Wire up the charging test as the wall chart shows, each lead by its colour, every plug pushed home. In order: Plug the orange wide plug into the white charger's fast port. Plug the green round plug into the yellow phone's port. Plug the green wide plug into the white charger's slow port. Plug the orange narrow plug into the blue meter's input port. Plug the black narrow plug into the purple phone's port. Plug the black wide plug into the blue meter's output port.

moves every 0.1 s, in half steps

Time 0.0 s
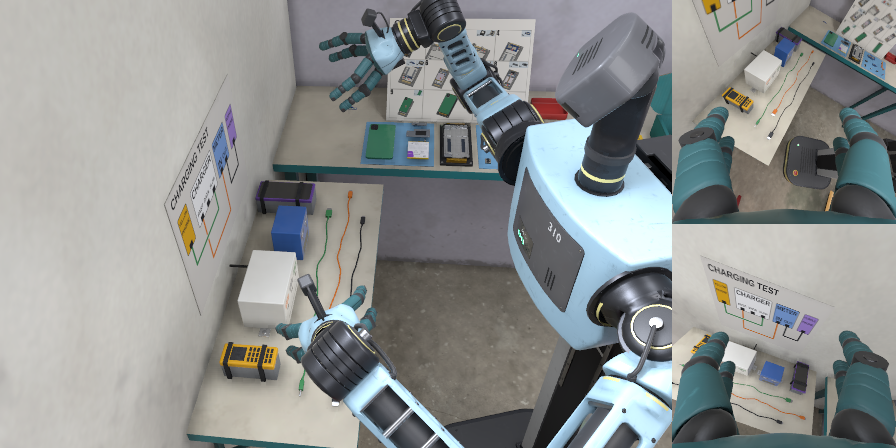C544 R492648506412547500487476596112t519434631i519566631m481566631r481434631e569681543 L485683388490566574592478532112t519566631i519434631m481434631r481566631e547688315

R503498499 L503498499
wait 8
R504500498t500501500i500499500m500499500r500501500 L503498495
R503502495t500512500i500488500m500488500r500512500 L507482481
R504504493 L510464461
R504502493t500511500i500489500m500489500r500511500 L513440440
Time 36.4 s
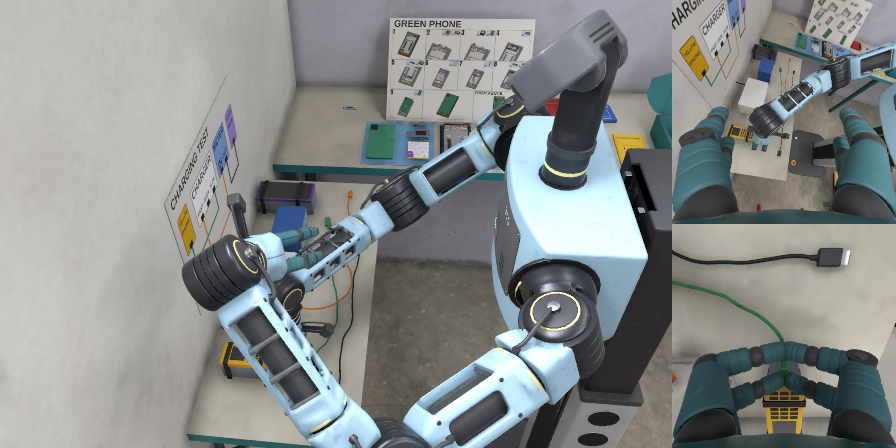C544 R463758422500600500487500401000t519496607i519505607m481508609r481492610e521701473 L466663405513566574598478502112t519566631i519434631m481434631r481566631e505678331

Rt500512489m500479478
Rt500507493i500487487m500484484r500516484
Rt500498499i500499497m500496494r500504494
Rt500491502i500508501m500505499r500495499
Rt500491502i500509502m500507500r500493499
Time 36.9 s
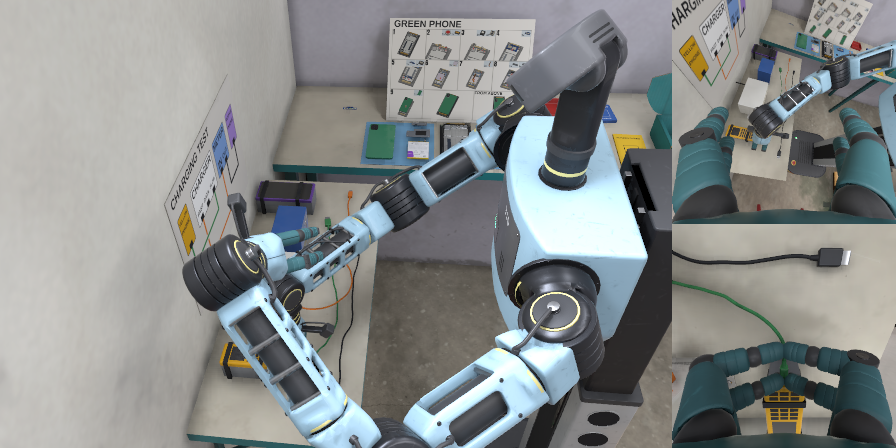C544 R463759422500600500487500401000t519492607i519506607m481508608r481492608e521701473 L466663405513566574598478502112t519566631i519434631m481434631r481566631e505678331

Rm500508501r500492501
Rt500497501m500504501r500496501
hold
R505494503t500504500i500497500m500496500r500504500
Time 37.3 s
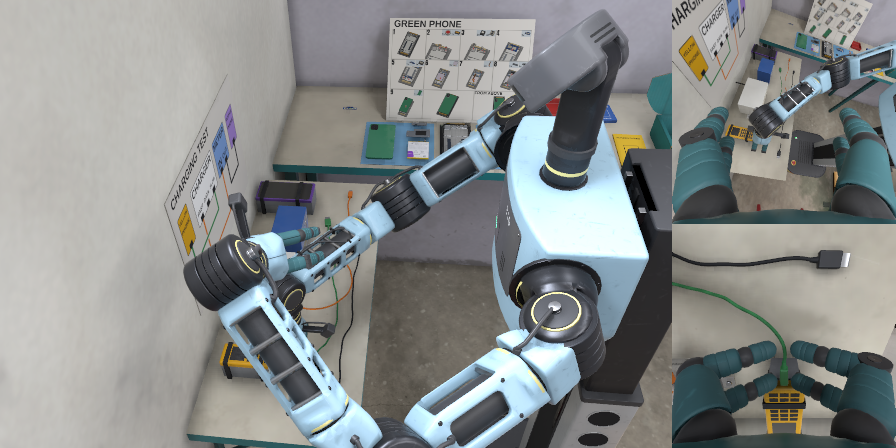C544 R463759422500600500487500401011t519486609i519513609m481514609r481485609e521701473 L466663405513566574598478502112t519566631i519434631m481434631r481566631e505678331

R518478513500502504500t500504498i500494497m500495497r500506497
R537460528498502511500t500503500i500497500m500496500r500504500
R558454559494500522500t500504497i500494496m500494496r500507496e530548619
R575462591489500533500t500499501i500501501m500501501r500499501
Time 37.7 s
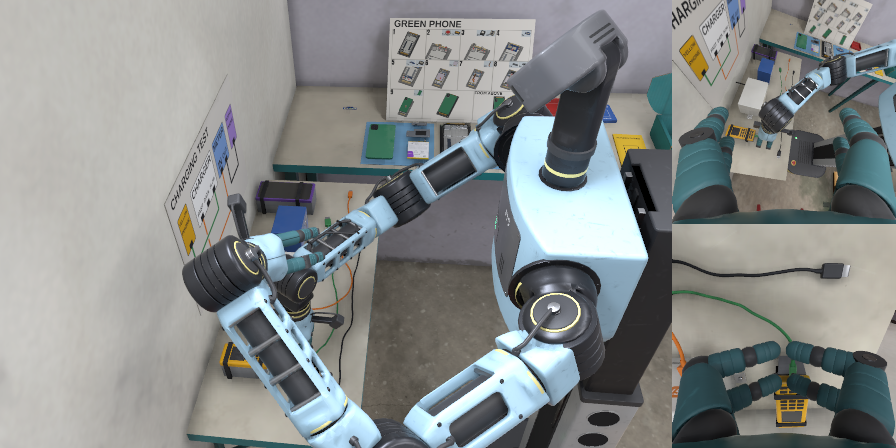C544 R468753426493600498486497401003t519490608i519509608m481510608r481491608e524706483 L466663405513566574598478502112t519566631i519434631m481434631r481566631e505678331

R582476614489500538500t500503498i500495497m500495497r500505497
R583486624490500539500t500499501i500502502m500502502r500498502
R574492628493500534500t500500501i500502502m500501502
R564496632498500527500
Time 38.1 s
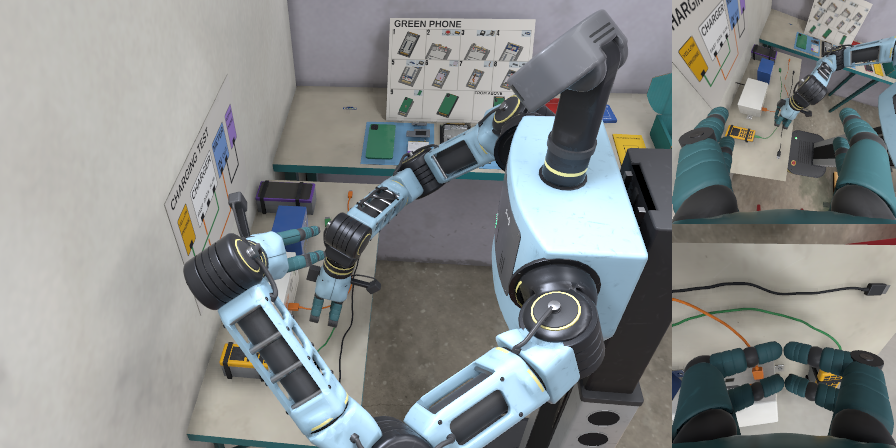C544 R480750446470595492488488401001t519491608i519508608m481509608r481492608e539713512 L466663406513566574598478502112t519566631i519434631m481434631r481566631e505678331

R551498635505502519500
R541498638509502512500
R530500641512502507500
R525500642515502502500
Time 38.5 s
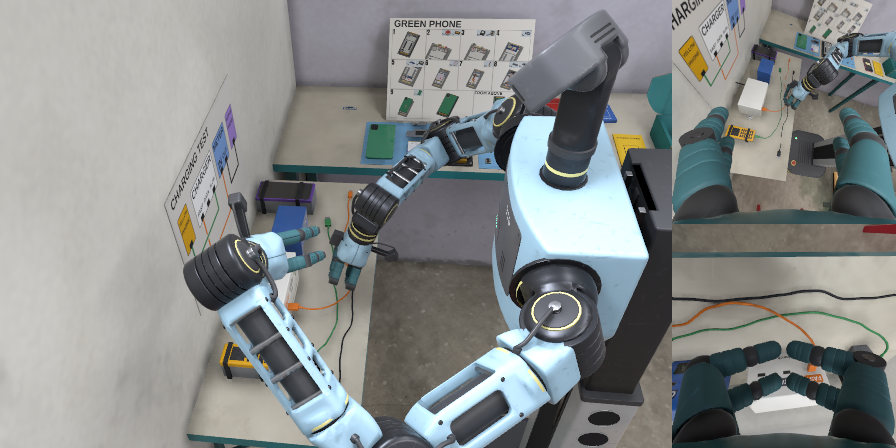C544 R488749470461592495489490401004t519490609i519510609m481510609r481490609e556707533 L466663406513566574598478502112t519566631i519434631m481434631r481566631e505678331

R518504643518504502500
R509506642519504500500
R503510640517504499500
R495512641517504499500
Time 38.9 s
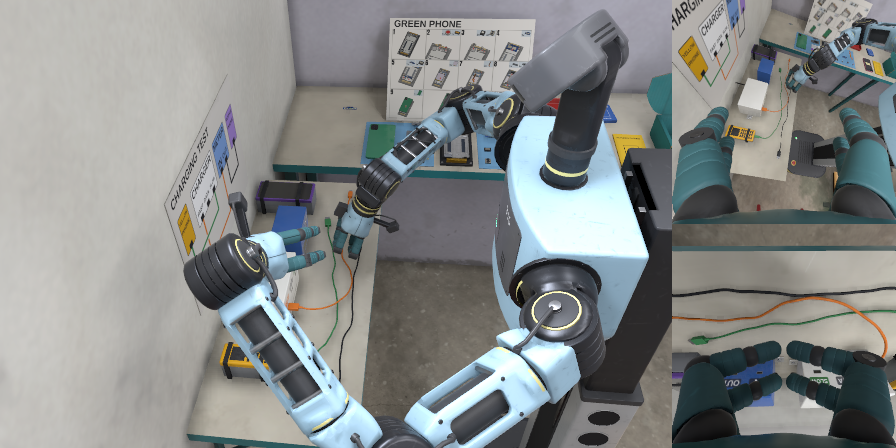C544 R490751495460592505487499401004t519490609i519510609m481510609r481490609e567694544 L466663406513566574598478502112t519566631i519434631m481434631r481566631e505678331

R491516640517504499500
R488518638517504499500
R486518625514504500500
R488516608512504500500
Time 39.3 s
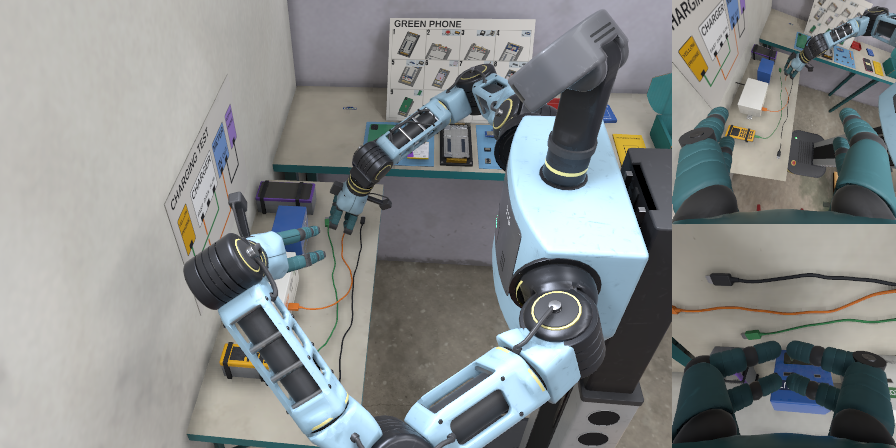C544 R487754519461591514485509402004t519490609i519510609m481510609r481490609e573685548 L466663406513566574598478502112t519566631i519434631m481434631r481566631e505678331

R489514583510502499500
R491510560509502501500
R495506535
hold
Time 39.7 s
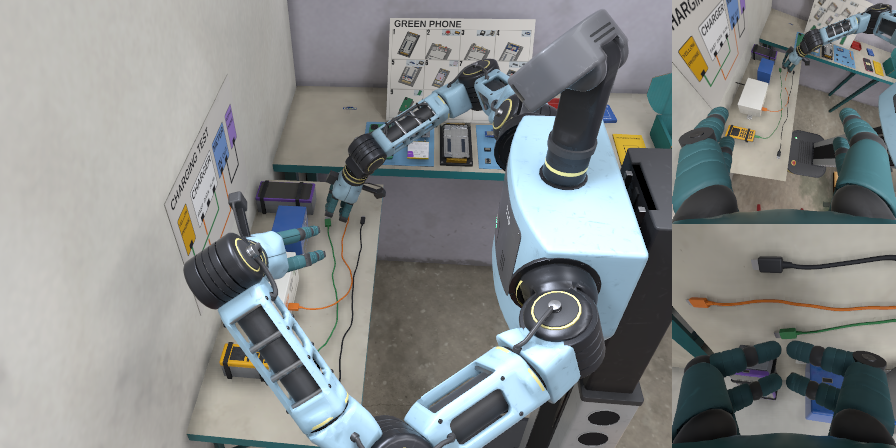C544 R485756531462590519484513402004t519490609i519510609m481510609r481490609e574684549 L466663406513566574598478502112t519566631i519434631m481434631r481566631e505678331

hold
hold
R501498498
R501500498499500497500
R498504499497500493500
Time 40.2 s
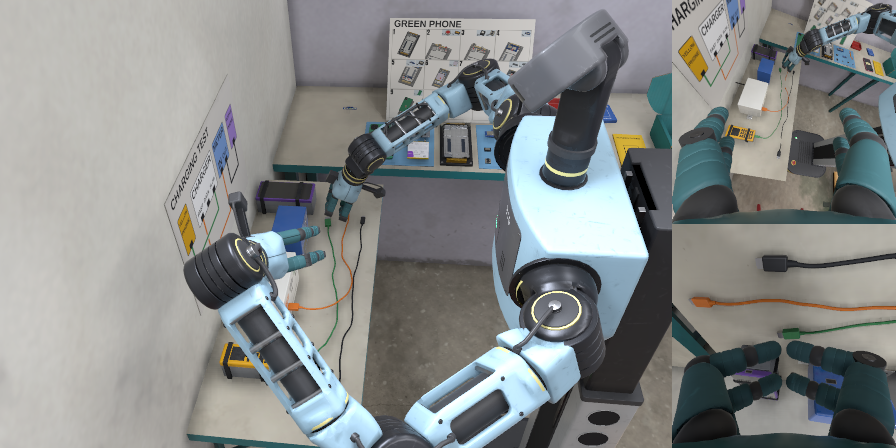C544 R485756532462590519483514402004t519490609i519510609m481510609r481490609e574684549 L466663406513566574598478502112t519566631i519434631m481434631r481566631e505678331

R494512499492500486500
R489522498489500477500
R486530496484500469500
R486536496482500465500
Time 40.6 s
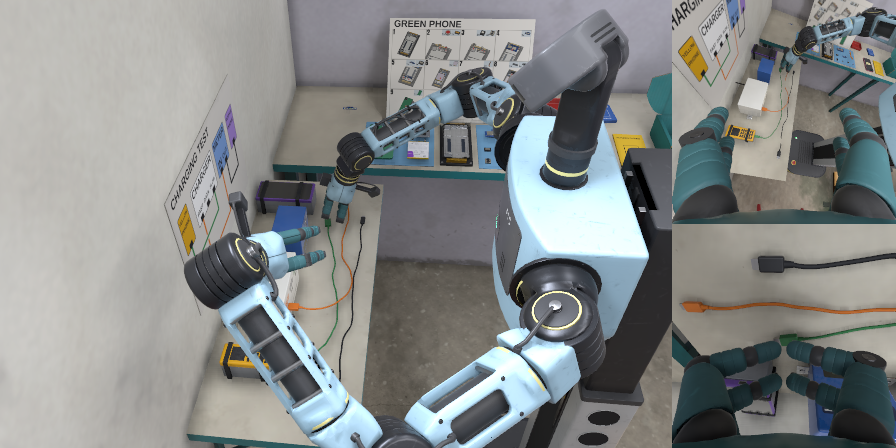C544 R484760532473595514485510402004t519490609i519510609m481510609r481490609e570689547 L466663406513566574598478502112t519566631i519434631m481434631r481566631e505678331

R486540496482500465500
R489540495485500467500
R491536495486500473500
R495528497491500480500
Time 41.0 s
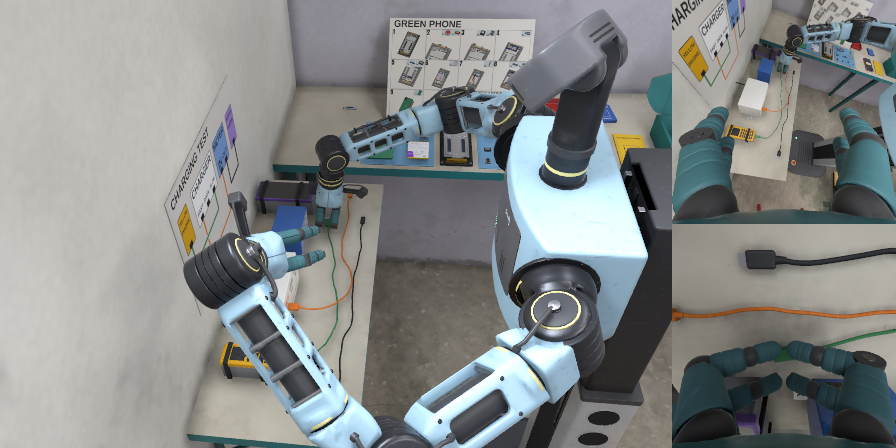C544 R482767531493600503486502401004t519490609i519510609m481510609r481490609e560696542 L466663406513566574598478502112t519566631i519434631m481434631r481566631e505678331

R499520497494500487500
R501514498
R503508499498500496500
R510502499
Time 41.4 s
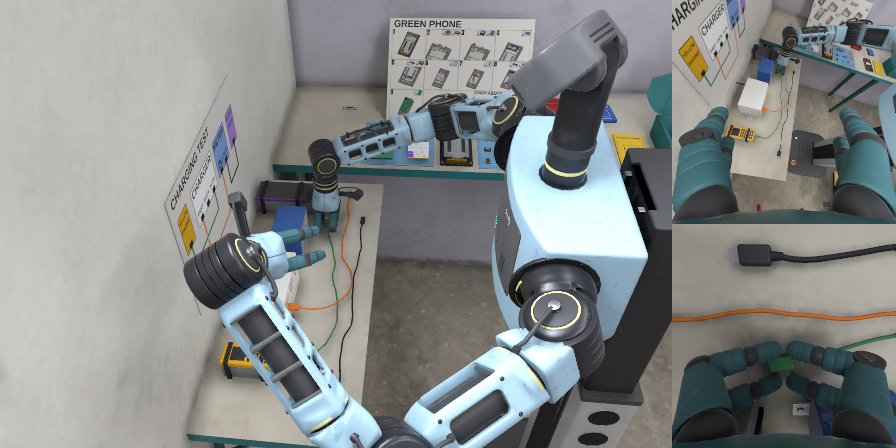C544 R482771531499600500486500401004t519490609i519510609m481510609r481490609e556698539 L466663406513566574598478502112t519566631i519434631m481434631r481566631e505678331

R517500499
R526498495
R533500497
R532500494
